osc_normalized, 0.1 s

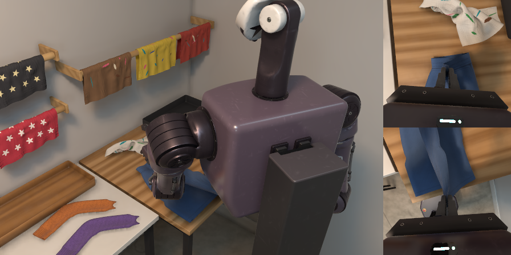R 353 -41 910, 17 5 -98, 30 -95 0, 4. L 642 126 858, 41 13 -90, 30 -95 0, 7. Base. Camera -543 445 1822, 77 -33 -54, -38 -93 3

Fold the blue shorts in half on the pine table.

[0.002, -0.004, -0.001, 0.004, 0.001, 0.000, 0.89, 0.002, -0.004, -0.001, 0.000, 0.000, 0.000, 0.92, 0.001, -0.003, 0.000]
